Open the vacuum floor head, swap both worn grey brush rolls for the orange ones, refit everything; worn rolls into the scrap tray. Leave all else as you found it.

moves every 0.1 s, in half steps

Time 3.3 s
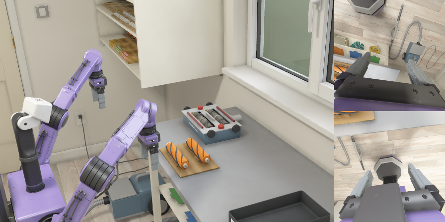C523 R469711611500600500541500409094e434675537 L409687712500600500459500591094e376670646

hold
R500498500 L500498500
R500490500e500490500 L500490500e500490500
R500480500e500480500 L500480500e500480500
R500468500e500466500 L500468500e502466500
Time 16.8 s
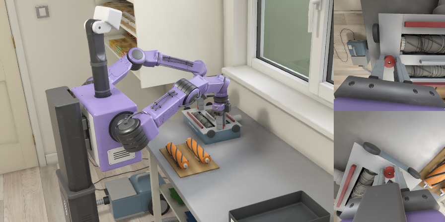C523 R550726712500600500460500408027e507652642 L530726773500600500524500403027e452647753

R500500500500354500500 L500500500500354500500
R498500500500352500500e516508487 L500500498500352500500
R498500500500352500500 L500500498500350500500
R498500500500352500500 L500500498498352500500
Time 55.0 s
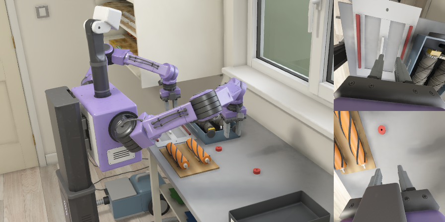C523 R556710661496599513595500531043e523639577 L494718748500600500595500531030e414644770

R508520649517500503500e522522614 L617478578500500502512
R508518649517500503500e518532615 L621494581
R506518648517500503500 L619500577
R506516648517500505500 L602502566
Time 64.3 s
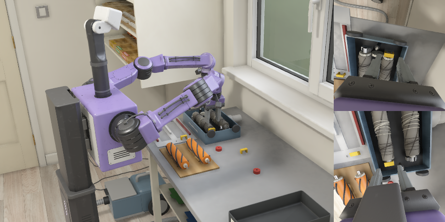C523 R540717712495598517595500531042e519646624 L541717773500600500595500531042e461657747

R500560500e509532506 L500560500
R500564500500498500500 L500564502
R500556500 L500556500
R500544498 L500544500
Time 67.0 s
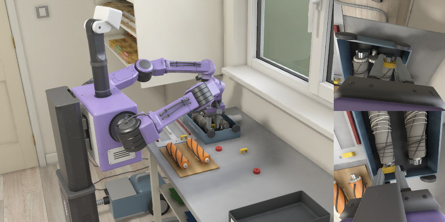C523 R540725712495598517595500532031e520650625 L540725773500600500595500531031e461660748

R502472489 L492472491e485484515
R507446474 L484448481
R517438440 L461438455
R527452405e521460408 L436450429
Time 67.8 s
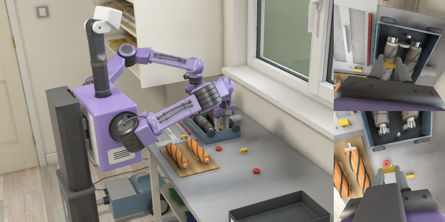C523 R547716688495598517595499531031e524641601 L524716754501600501595499531031e442644760

R537542373e510516394 L397502385
R530578399e512534424 L395500386
R518606435e515546462 L397502385
R510612468e517548491 L397502387
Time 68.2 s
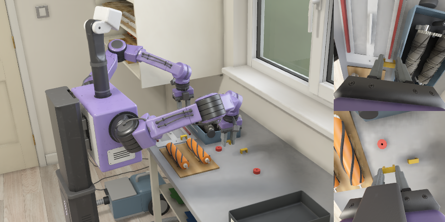C523 R552728669494598517595500532031e526645586 L506716733501600501595499531031e431638763

R504594489 L397506387
R500570498 L397512389
R500540500 L410542401e495490495
R500520498 L428576420e518508497
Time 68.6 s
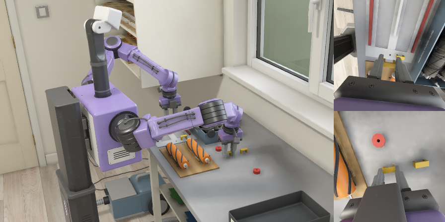C523 R553739668495598517595500532031e528651587 L490719716501600501595499531031e426633762

L454602450e537528501
L477606476e543536502
L492590491e537534503
L498566498e527528503
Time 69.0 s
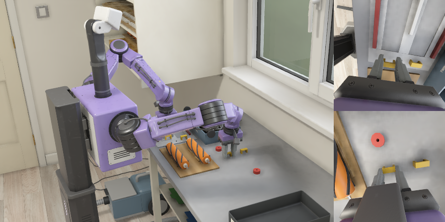C523 R553740668495598517595500532031e528651587 L486735712499600500595501531031e433638762

L500540500
hold
hold
hold
R500500500500500500511 L500502500500500500511
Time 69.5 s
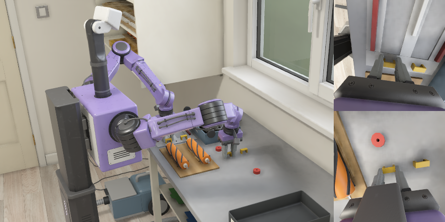C523 R553740668495598517595500532031e528651587 L486739712500600500595500531031e435640762

hold
hold
hold
R500498500 L500496500
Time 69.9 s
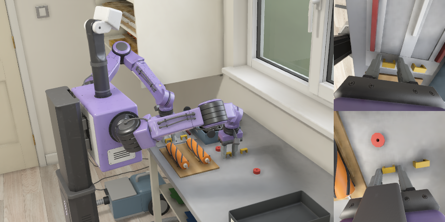C523 R553740668495598517595500532042e528651587 L486739712500600500595500531042e435640762

R500476500 L500476500
R498444502 L500450500
R496406511 L495416507
R490382522e484452501 L488390514e434462506
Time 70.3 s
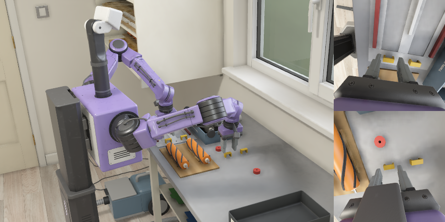C523 R553730669495598517595499531042e527648586 L486731712500600500595500531042e432637762

R482388554502500502500e487458527 L475386537500502500500e408476518
R471410591507500503500e490472555 L461398562500508500500e388498530
R462446621509500504500e494488585 L448424589500510500500e371524539
R458472640509500504518e495502601 L437448608500514502500e361550541
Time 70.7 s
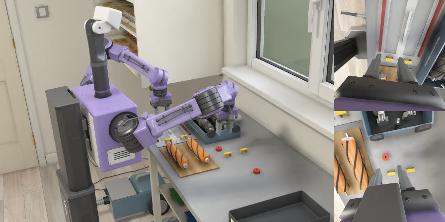C523 R549717680494598519595500531042e525642593 L481716720501600500596499528042e415635766

R454490645511500504500e492512609 L431466617500514502500e360574537
R453498647511500502500e485520615 L427474618500514502500e365596528
R452500645513500502500e479526614 L427478618500514502500e374620520
R453500647513500502500e471532617 L426478616500514502500e388638509
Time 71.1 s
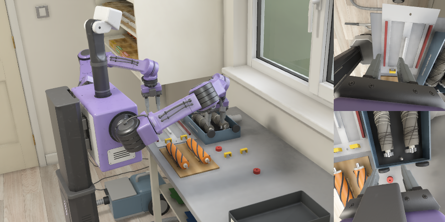C523 R542715704492597524595500532060e523645611 L469710739501600499598499521042e392650771

R455500647513500504500e463540617 L428480615502514502500
R456500645511500504500e451544619 L430480615502514502500
R461500626511500502500e451544605 L440482601502512502500e445602480
R468500602509500502500 L451486583
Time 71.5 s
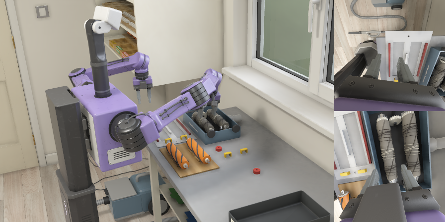C523 R534715729489595530595500532060e516651631 L457706759501600499599499512042e378673770

R480500565 L467492551
L483496526502502502500
hold
hold
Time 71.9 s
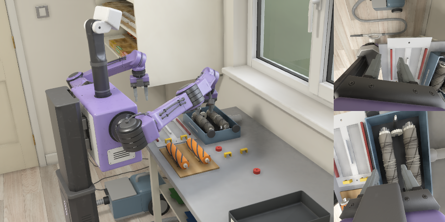C523 R532715735489594532595501532060e512655638 L454705764501600500599499511042e375677768

L500500500500500502500
hold
hold
R500526500
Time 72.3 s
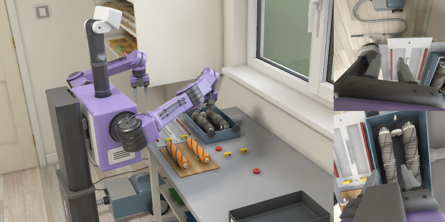C523 R532715735489594532595500532060e512655638 L454705764500600500599500511042e375677768

R500552500
R498576500
R500580500
R500570500
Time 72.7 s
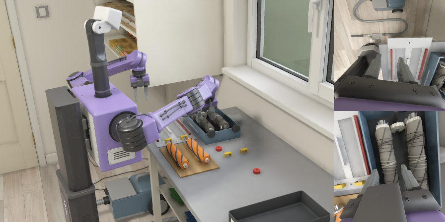C523 R532725735489594532595500532060e512659639 L454705764500600500599500511042e375677768

R502554500
R500532500
hold
hold
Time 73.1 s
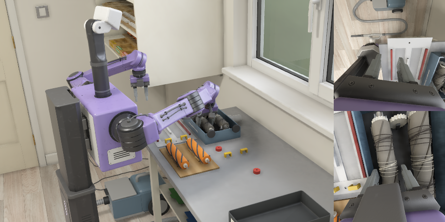C523 R532732735489594532595500532060e512663640 L454705764500600500599500511042e375677769

hold
R500498498502500500470
hold
hold
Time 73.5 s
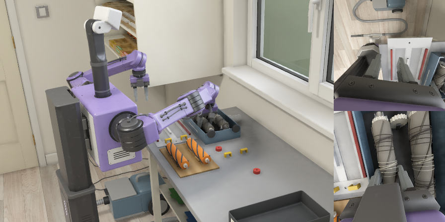C523 R532732735489594533595500532044e513662639 L454706764500600500599500511042e375677769

hold
hold
R500500500
hold
R500500500500500500500
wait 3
R500468500
R501436496500502500500
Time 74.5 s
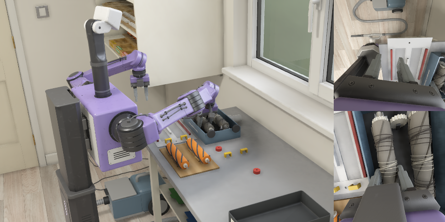C523 R532732735489594532595500532044e513662639 L454706764500600500599500511042e375677769

R506404477500508500500e518440464
R510396447500514500500
R519422409500524500500
R525454377500532500500
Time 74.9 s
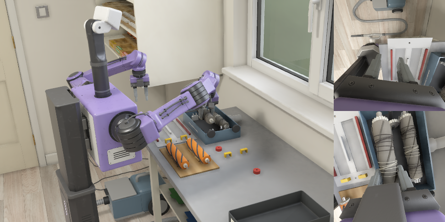C523 R534716727493594533597499523044e516651631 L454706764500600500599500511042e375677768

R530486356500540502500e539422362
R532498345500542502500e526430359
R531500343498542502500e515440363
R531500343498542502500e501444367
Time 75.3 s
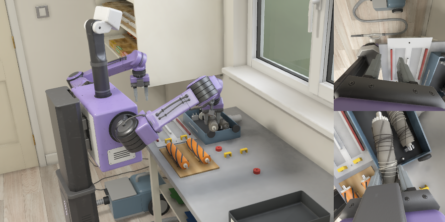C523 R538715706500594535600499503044e521638608 L454706764500600500599500511042e375677769

R529500344498542502500e490450372
R529502344498542500500e482458373
R531502343498542500500
R531502343498542500500
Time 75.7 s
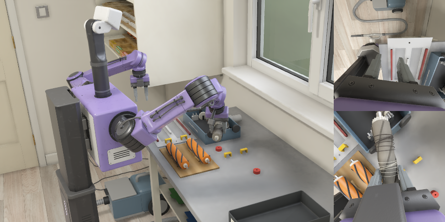C523 R543715681508594534598499480044e519631587 L454706764500600500599500511042e375677768

R531502343498542502500
R531500343500542502500e456492378
R531500343500542500500e452502377
R531500343498542500500e448512378
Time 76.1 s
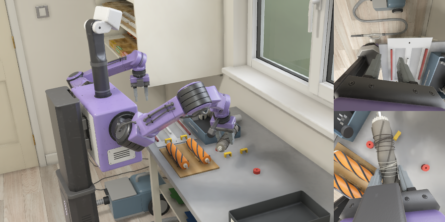C523 R549715652516594531589500455044e512628567 L454706764500600500599500511042e375677768

R529502344498542500500e443520383
R528502348498542500500e438528388
R523502375498534500500
R519502405498526500500
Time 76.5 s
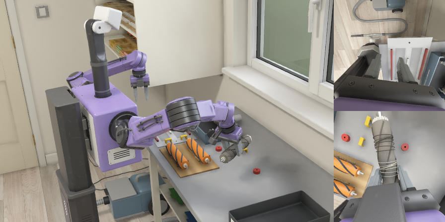C523 R554715629522594527577500437044e503632548 L454705763500600500599500511042e375677768

R515502430498520500500
R513502440498516500500e475534454
R510502445498516500500e485594432
R511500439500516500500e487678413
